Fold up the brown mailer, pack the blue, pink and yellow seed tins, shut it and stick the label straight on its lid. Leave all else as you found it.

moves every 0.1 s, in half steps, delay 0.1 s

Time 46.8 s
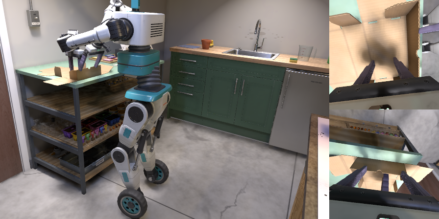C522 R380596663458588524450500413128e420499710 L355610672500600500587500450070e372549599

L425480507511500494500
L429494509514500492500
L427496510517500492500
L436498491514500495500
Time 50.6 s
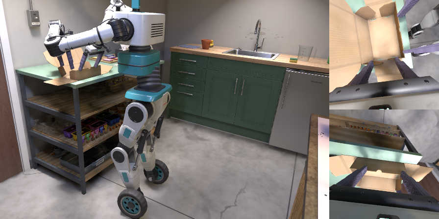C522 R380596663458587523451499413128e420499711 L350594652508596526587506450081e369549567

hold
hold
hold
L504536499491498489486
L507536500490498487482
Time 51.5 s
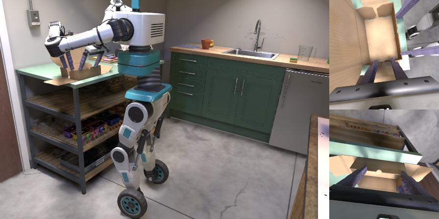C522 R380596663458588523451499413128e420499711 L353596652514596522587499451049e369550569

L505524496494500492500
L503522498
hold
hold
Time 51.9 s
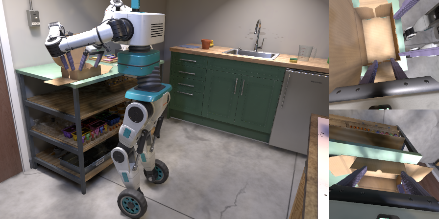C522 R380596663458588523451499413128e420499711 L355597652517596521587495451048e369550569

R504488499500502497482
R512468503499502496462
R525466539496500491500
R538482582492500486460
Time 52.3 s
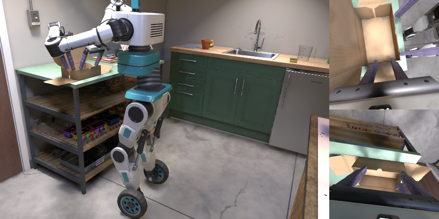C522 R381593663459588523450500413125e421496711 L355597651518596520587494451049e369550570

R543492603491500484467
R543492603489498483466e586494606
R542490601491498482500
R543492603492500483480
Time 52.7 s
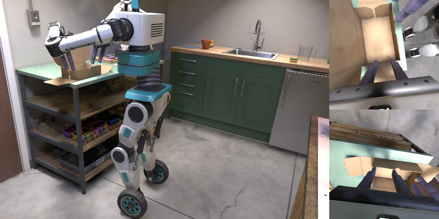C522 R390589682468593517451499413050e436494734 L355597651518596520587494451049e369550570

R543494603492500483500
R541496602492500483490
R524516600492500486500
R504538598491500492490e565538536
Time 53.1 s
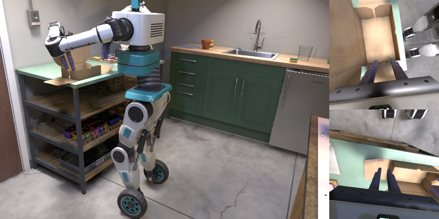C522 R400587705480597510452499412020e459498753 L355597651518596520587494451049e369549570

R494550598492500493500
R493550596492498493490
R496552596491498494500
R494554588490500497500
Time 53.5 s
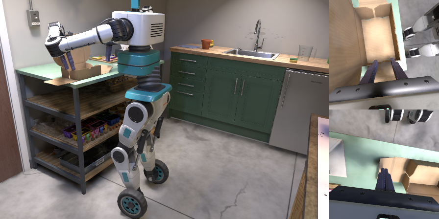C522 R400596725485599503452495412000e471507760 L355597651518596520587494451049e369550570

R486564541484498505500
R480570490474496512500
R480548470471496517500
R481512472473498518500
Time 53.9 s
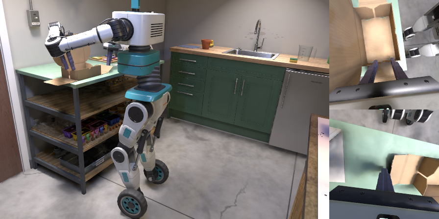C522 R398610735483598489454482413000e476516762 L355597651518596520587493451049e369550570

R480470470483498511500
R476440465491498504500
R469432453
R467440444500500500500
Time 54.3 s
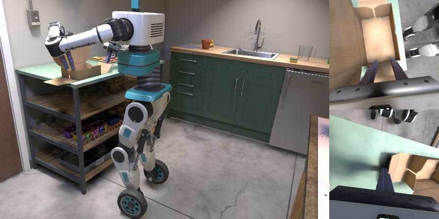C522 R394605728475594475458466416000e479518763 L355597651518596520587494451049e369550570

R467450444506500498500
R468456449511502494500e443456481
R466460443514502492500
R464464440516502491500
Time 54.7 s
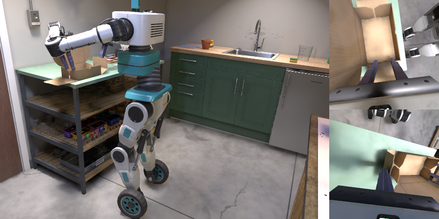C522 R388593717476595479457470415000e470511760 L355597651518596520587493451049e369550570

R464476440516502491500
R464486440517502489500
R465500444517502489500
R470514450517502489516e420478438
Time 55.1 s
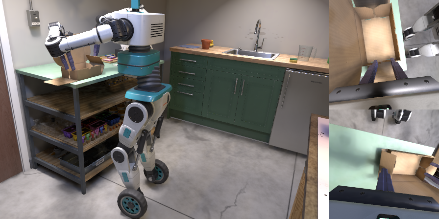C522 R380587704483598492454485413000e452502750 L355597651518596520587494451049e369550570

R488530484523502487500e435486444
R505538516526504485540e453492455
R509528521520502487540e470498470
R503512510512502493540
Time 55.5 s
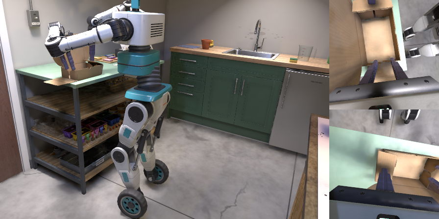C522 R378591699493599509451504413003e437499738 L355597651518596520587494451049e369550570

R497504502506500498533
hold
R497504502
hold
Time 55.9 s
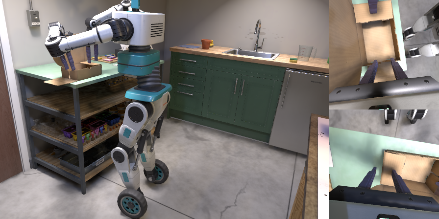C522 R379592700496599514451510413058e435499735 L355597651518596520587494451049e369549570

hold
hold
R495522496489500506496
R491540492482498509488
R489548489488498507500
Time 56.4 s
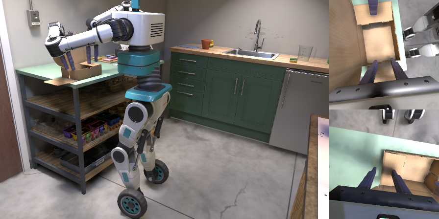C522 R378595699493599509451504413058e436500737 L355597651518596520587494451049e369549570

R487546487495500504484
R491546492
R497546500499500498484
R502540506
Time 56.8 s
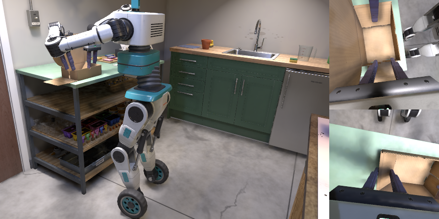C522 R377604697490599505452500412034e435506739 L355597651518596520587493451049e369549570

R502532506500500500490
R506522511500500500487
R507520515502500499490
R507520512503500498490
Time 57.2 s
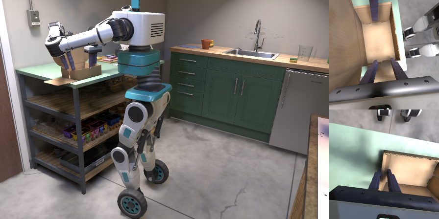C522 R377607699489599504452498413022e435508740 L355597651518596520587494451049e369549570

R506518511505500496490
R506512511505500496490
R506504511505500496490
hold
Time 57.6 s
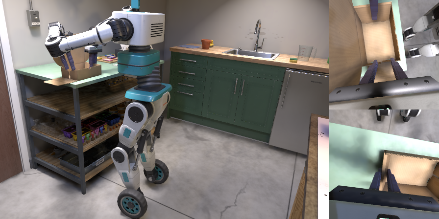C522 R377607699489599503452497413019e436508741 L355597651519596520587493451049e369550570

R504506509506498495491
R503518508506498495491
R503532508505500496492e486506488
R503542508505500496492
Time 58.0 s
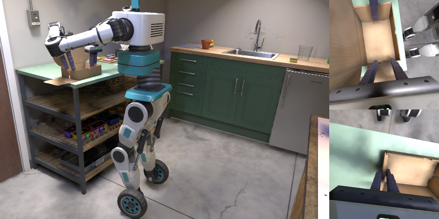C522 R378607699489599503452497413016e437508741 L355597651518596520587494451049e369549570

R503550508
R503552508
hold
hold
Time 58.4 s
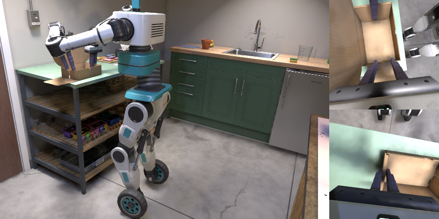C522 R378607699489599504451498413016e436507740 L355597651518596520587494451050e369550570

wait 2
R503530508
R503514508
R503510508
R504510505502500496493
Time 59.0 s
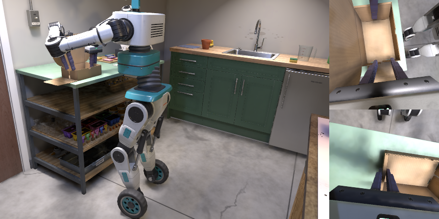C522 R378607700489599504452498413014e436507741 L355597651519596520587493451049e369550570

R502510503502500496493
R502510503502500496493
hold
R501510502502500496494
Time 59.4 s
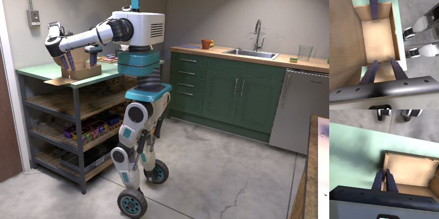C522 R378607700489599504451498413011e436507741 L355597651519596520587493451049e369550570

hold
hold
R500518500
R500528500
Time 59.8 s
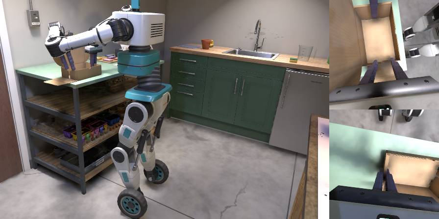C522 R378607700490599505451500413009e436507740 L355597651518596520587493451049e369550570

R500538500
R500546500
R500544500
hold
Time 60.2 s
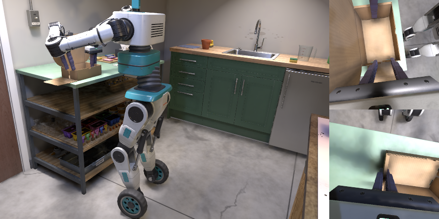C522 R378608700490599506451500413010e435508740 L355597651518596520587494451049e369550570

hold
hold
hold
R500532500
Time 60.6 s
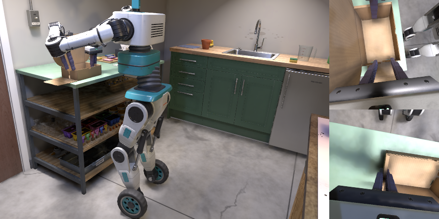C522 R378609700490599506451500413009e435508740 L355597651518596520587494451049e369550570

R500526500498500497513
R500524500
hold
hold
hold
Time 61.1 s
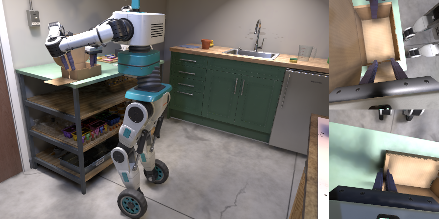C522 R378609700490599506451500413009e435508740 L355597651518596520587494451049e369550570

hold
R499492498
R497464500
R497434502
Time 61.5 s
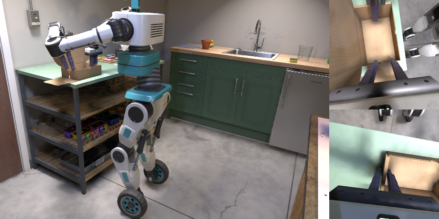C522 R378611700491599505451500413022e435509740 L355597651519596520587493451049e368550570

R500418503e524454505
R502422506
R506454511506500495500
R508492517511502491500
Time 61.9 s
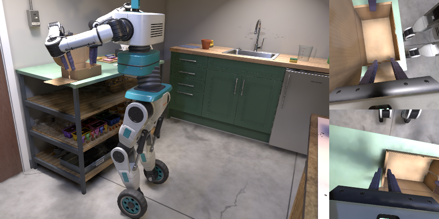C522 R378595701490599505451500413022e440501741 L355597651519596520587493451049e369550570

R504522512510502493500
R499536506
R498528501
hold
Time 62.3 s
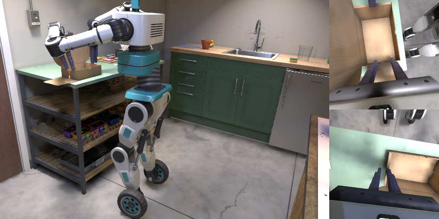C522 R380595703494599511451507413022e438500739 L355597651518596520587493451049e369550570

hold
hold
R498520504502500499500 L497494500
R498516504 L496468495498504501484
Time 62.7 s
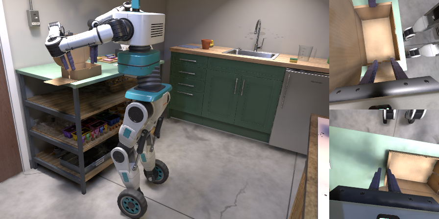C522 R380595703494599511451506413021e438501740 L355597651518596520587494451049e369550570

L482466476501528512500
L466482453503554520466
L462496441503566523500
L459498440504568525460
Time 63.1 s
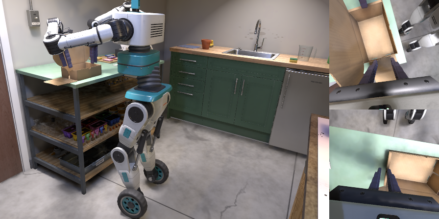C522 R380595703494599510451506413022e438501739 L352591646514597517576500435047e368546567

L461498442502568526475
L461502442502568526500
L460516445501568522500
L461534449499568516500
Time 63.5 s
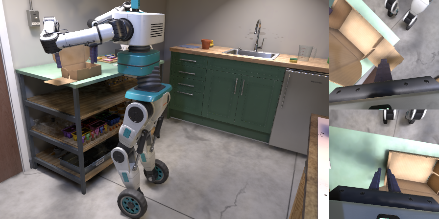C522 R380595703494599511451507413022e438501739 L344591633503599515532513406000e369543555

L462540454501570514500
L462540454501570514500
L461542452499568516500
L463544455501564514500
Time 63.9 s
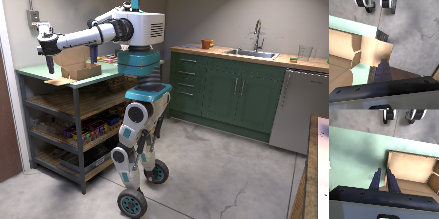C522 R380595703494599511451507413022e438501739 L336598621499599515480515403000e372544547

L475562471505540506500
L489582489510514497500
L502580506514504492500
L509564518518502491500
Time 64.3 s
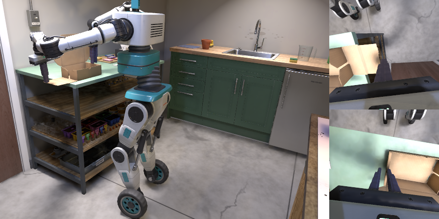C522 R380595703494599511451507413022e438501739 L331611615499598520451517415000e376548541

L511536524518502491500
L510506523516502491500
L509468518511500494500
L507438515506500498500
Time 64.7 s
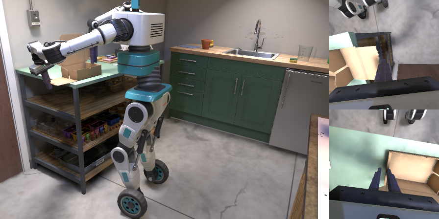C522 R380595703494599511451507413022e438501739 L333619619507595532451531419000e378552541

L515416529
L523410543
R500516503 L532412558497500500500
L538418569494500502500
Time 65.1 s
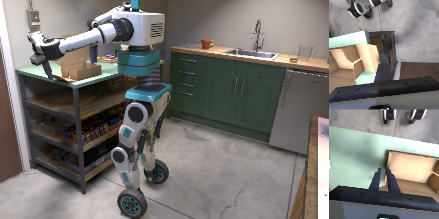C522 R380595703494599511451507413022e438501739 L336603624507594534451533419000e376548541

L541426577489500506500
L544436580483498508500
L544456580480498510500
L541480577479498511500
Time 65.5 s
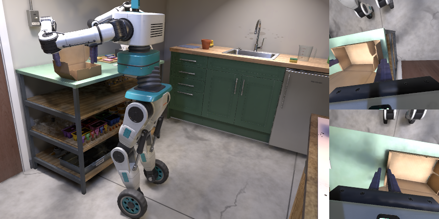C522 R380595703494599511451507413022e438501739 L344587639503596527451525416000e369542554

L537506568481498512500
L529528554481498512516
L511544521477496513500
L494548495474496515540
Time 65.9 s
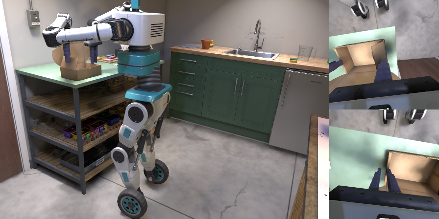C522 R380595703494599511451507413022e438501739 L352586653494599512451508413000e366538573

L490536487479498511540
L494520492488498507540
L498508501497500502540
hold
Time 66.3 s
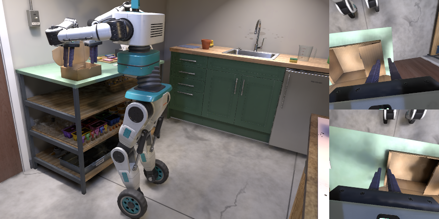C522 R380595703494599511451507413021e438501739 L351592651486599496453490412039e366538580

L500502503499500498500
hold
L500502503500500500500
hold
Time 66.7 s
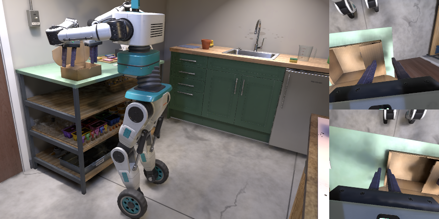C522 R380595703494599511451507413022e438501739 L351592652486599496453489412057e366538581

hold
hold
L502522506511502494497
L504540512519502488489
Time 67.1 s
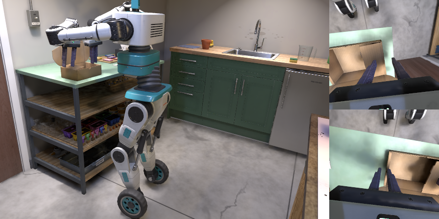C522 R380595703494599511451507413022e438501739 L351592652486599496453490412057e366538581

L507548515513502490500
L508546517505502496485
L504548509500500500500
L498550501500500500484
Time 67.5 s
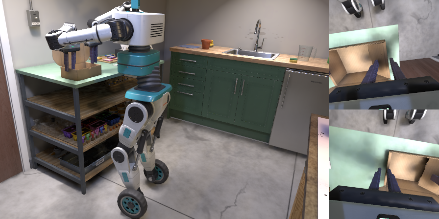C522 R380595703494599511451507413022e438501739 L353600655491599506451500413042e367543577

L492544493
L495536494499500498490
L494526489499500498487
L492522486499500498490
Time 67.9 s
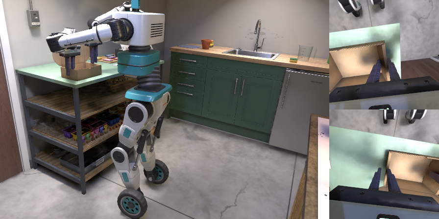C522 R380595703494599511451507413022e438501739 L352607654490599505451500413024e367546576

L492522486497500500490
L493520488496500501490
L493516490494500502490
L493510490494500502490
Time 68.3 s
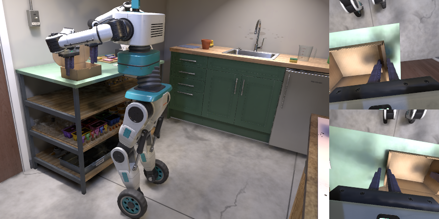C522 R380595703494599511451506413022e438501739 L352607654492599508451503413020e367546574

hold
hold
hold
hold
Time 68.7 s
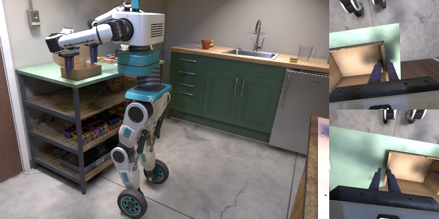C522 R380595703494599511451506413022e438501739 L352607654492599508451503413019e367546574

L493502490
L493496490
L494496492
L496498495496500501492
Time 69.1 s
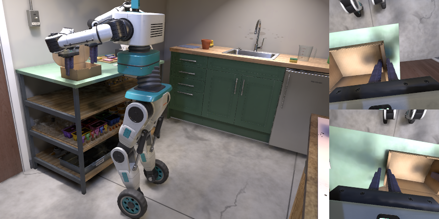C522 R379595703494599511451506413022e438501739 L352606653492599507452502412016e367546574

L496500495497500502492
L496500495497500502492
hold
L497502500497500500494
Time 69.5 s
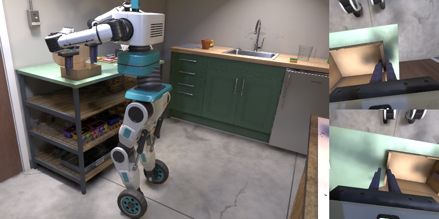C522 R379595703494599511451506413022e438501739 L352606652491599506452501412011e367545574

L498502501498500501495
L498502501498500501495
L498500501498500501495
hold
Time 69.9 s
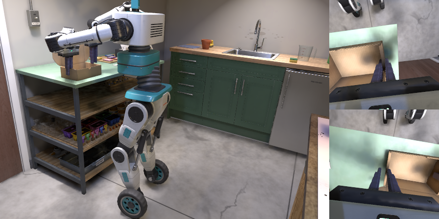C522 R379595703494599511451506413022e438501739 L351606652491599506452500412009e367545574

hold
L498522501e504516502
L498538501
L498546501
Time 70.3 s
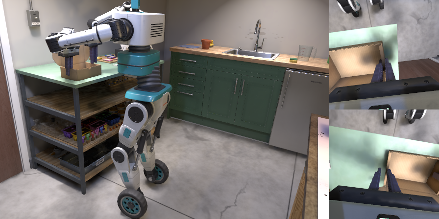C522 R379595703494599511451506413022e438501739 L351606652490599505452500412009e367546575

L498556501
hold
L500552500499500496500
hold
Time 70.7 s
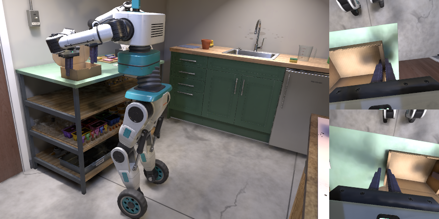C522 R379595703493599511451506413022e438501739 L351607652489599506452500412009e368547574

hold
L500542500
L500536500499500496513
L500534500
hold
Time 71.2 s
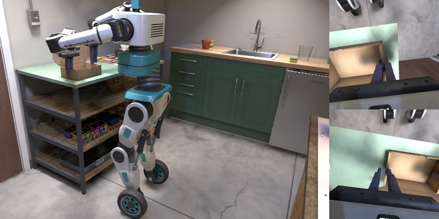C522 R379595703493599511451506413022e438501739 L351607652489599506452500412009e367547575

hold
L498498501
L501462502
L498432501
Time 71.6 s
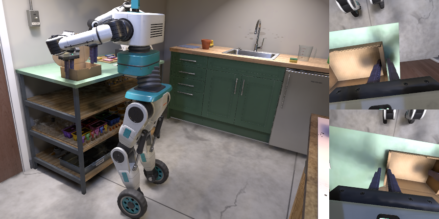C522 R379595703494599511451506413022e438501740 L352610652491599505452500412022e368548575

L497416500
L496420495497500500500
L493454488492498503500
L491490484486498505500
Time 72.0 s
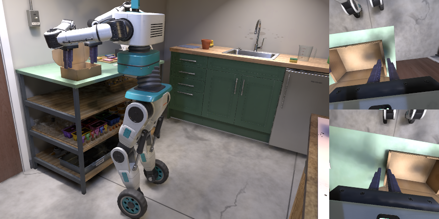C522 R379595703494599511451506413022e438501739 L351593651490599504452499412022e366540575

L493522490
L496534498
L497528500
hold
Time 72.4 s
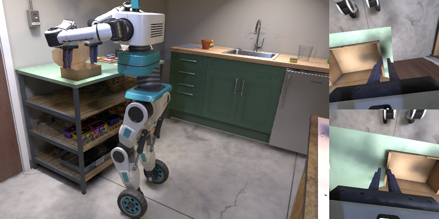C522 R379595703494599511451506413022e438501739 L350595650488599500452494412022e366539576

L498526497
hold
R501508504 L498518497
R501472504 L498482497
R508434504500500500512 L500444493498500501513
